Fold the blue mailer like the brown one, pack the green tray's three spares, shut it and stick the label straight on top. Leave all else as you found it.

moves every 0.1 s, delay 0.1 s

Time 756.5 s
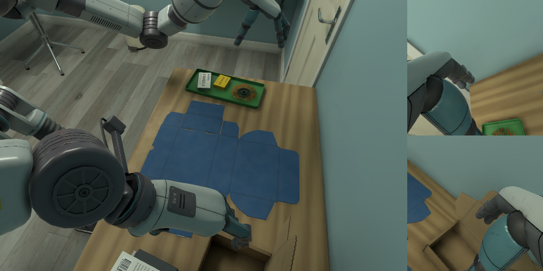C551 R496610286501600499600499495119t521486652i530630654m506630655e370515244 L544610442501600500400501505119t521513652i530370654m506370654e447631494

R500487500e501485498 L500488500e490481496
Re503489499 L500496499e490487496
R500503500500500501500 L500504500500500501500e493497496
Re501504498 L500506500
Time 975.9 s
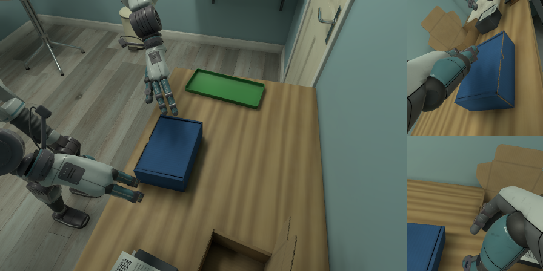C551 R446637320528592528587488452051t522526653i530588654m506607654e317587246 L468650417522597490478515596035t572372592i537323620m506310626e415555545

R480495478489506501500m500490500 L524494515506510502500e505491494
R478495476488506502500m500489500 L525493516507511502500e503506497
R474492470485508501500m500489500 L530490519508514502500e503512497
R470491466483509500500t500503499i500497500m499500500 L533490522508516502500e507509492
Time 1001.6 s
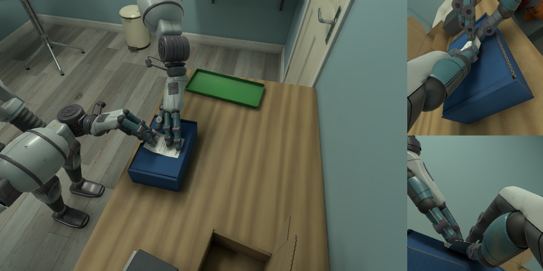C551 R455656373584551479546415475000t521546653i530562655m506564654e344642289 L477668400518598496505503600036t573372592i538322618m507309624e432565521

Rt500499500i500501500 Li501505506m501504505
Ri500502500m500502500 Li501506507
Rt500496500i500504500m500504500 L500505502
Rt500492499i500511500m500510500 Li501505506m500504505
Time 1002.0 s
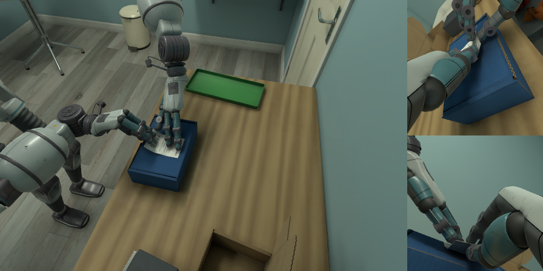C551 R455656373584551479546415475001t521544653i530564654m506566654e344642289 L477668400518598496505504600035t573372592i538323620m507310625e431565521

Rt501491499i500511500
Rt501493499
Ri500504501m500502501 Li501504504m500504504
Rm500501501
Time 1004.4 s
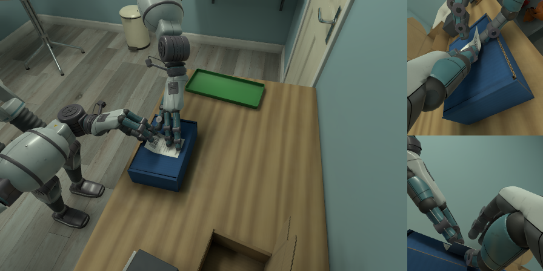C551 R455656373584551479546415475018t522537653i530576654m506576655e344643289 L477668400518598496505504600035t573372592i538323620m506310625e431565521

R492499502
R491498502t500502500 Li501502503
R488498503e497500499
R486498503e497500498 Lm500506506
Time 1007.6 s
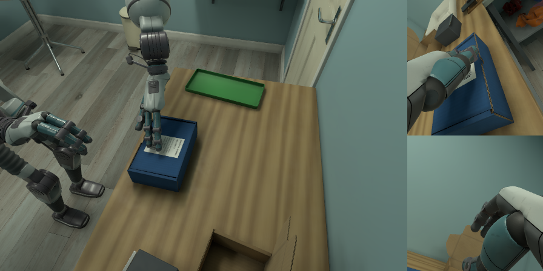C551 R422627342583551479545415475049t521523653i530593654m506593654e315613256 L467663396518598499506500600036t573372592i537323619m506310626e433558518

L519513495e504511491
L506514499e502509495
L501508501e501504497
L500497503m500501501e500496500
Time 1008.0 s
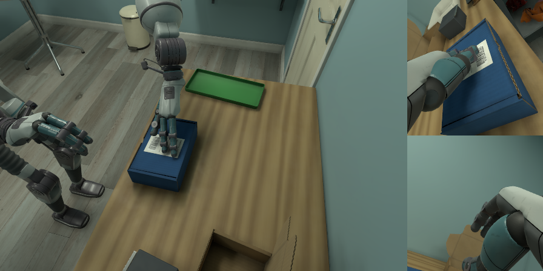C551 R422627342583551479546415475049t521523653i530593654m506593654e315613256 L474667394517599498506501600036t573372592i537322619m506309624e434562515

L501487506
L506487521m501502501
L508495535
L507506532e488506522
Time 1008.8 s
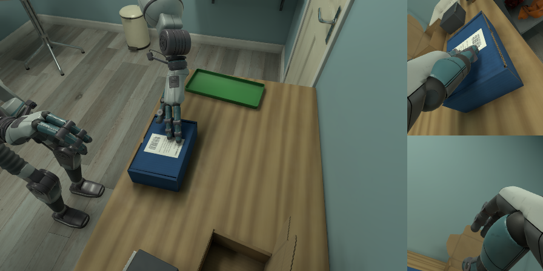C551 R422627342583551479546415475049t521523653i530593654m506593654e315613256 L477667407517598498506501600036t573372592i537322619m506309624e429564525

L493487502m500502502
L477486505e494483511
L461494508e491484515
L466505508e493492511
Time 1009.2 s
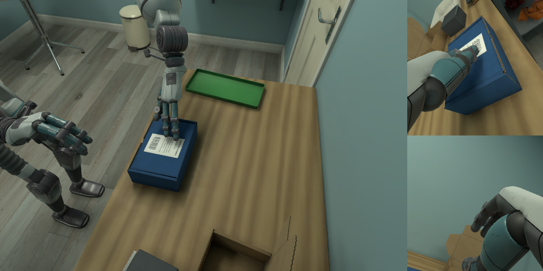C551 R422627342583551479546415475049t521523653i530593654m506593654e315613256 L471663409517598499506500600035t573372592i537323619m506311626e426559530

L481513504
L494514501
L499511500
L501506501
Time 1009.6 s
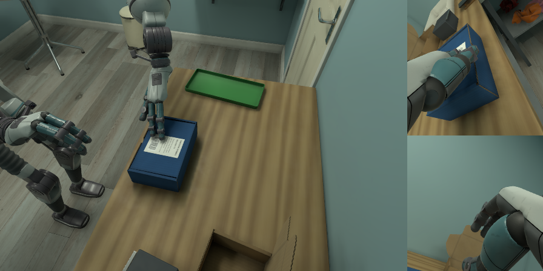C551 R422627342583551479546415475049t521523653i530593654m506593654e315613256 L463667410518598499506500600036t573372592i537322619m506309625e426560531

R500500500 L500504501
hold
Lm501503503
hold
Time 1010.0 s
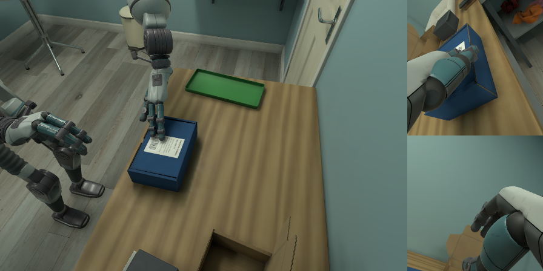C551 R422627342583551479546415475049t521523653i530593654m506593654e315613256 L463668410517598497506502600037t573372592i537322618m506309624e425560531

Li501502502m501503504
L501492501m501503504
L501473502m501504505
L501459512m501502503e489479516
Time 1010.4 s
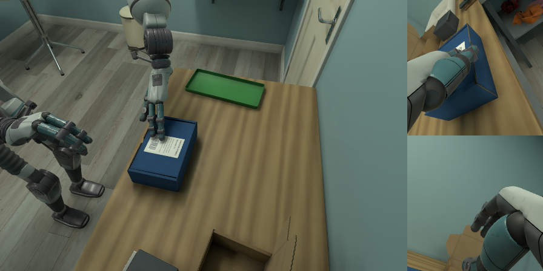C551 R422627342583551479546415475049t521523653i530593654m506593654e315613256 L463666411517598498506501600035t573372592i538323620m506311627e424559533

L499457529i500499499m500499499e478479529
L499463543e468486540
L499466550m500499498e463492542
L499468552e460494541
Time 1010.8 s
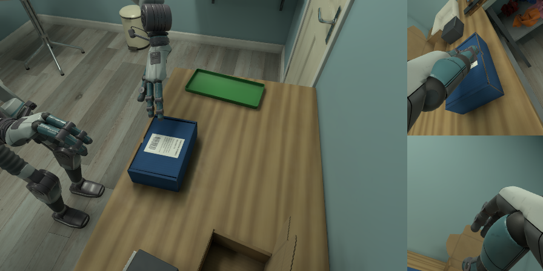C551 R422627342584551479545415475049t521523653i530593654m506593654e315613256 L463648423518598499506500600035t573372592i538323619m507311627e412552548

L500467551e459496538
L500474539e467497529
L500488520
hold
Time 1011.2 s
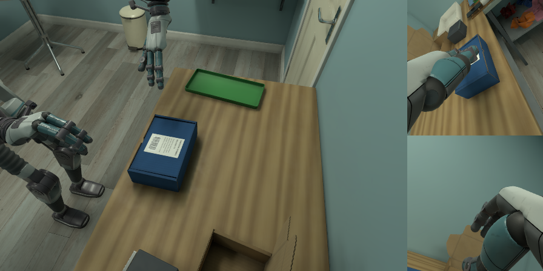C551 R422627342583551479546415475049t521523653i530593654m506593654e315613256 L462637442518598498506501600035t573372592i538323619m507311626e399551559

hold
L501501499
hold
hold
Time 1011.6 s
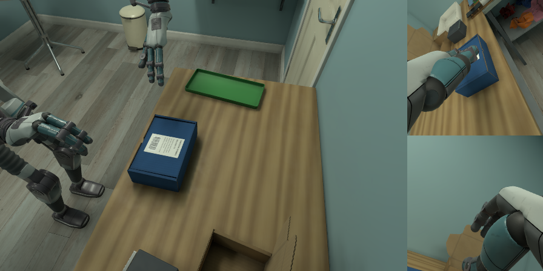C551 R422627342583551479546415475049t521523653i530593654m506593654e315613256 L463637442517598499506500600035t573372592i538323619m507311626e399551559

hold
hold
hold
hold
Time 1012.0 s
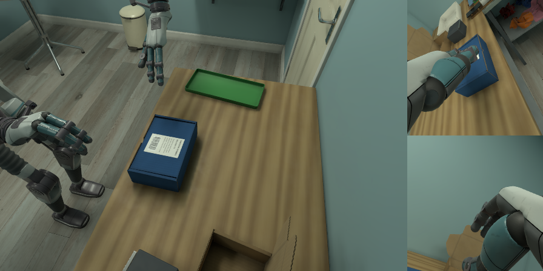C551 R422627342583551479546415475049t521523653i530593654m506593654e315613256 L463637442517598499506500600035t573372592i538323619m507311626e399551559

hold
hold
hold
hold
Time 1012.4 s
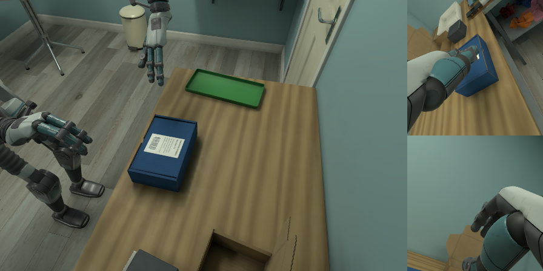C551 R422627342583551479546415475049t521523653i530593654m506593654e315613256 L463637442517598499506500600035t573372592i538323619m507311626e399551559

hold
hold
hold
hold
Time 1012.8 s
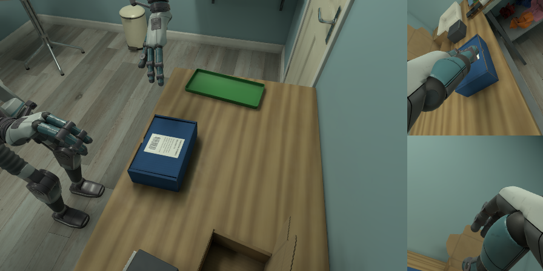C551 R422627342583551479546415475049t521523653i530593654m506593654e315613256 L463637442517598499506500600035t573372592i538323619m507311626e399551559

done
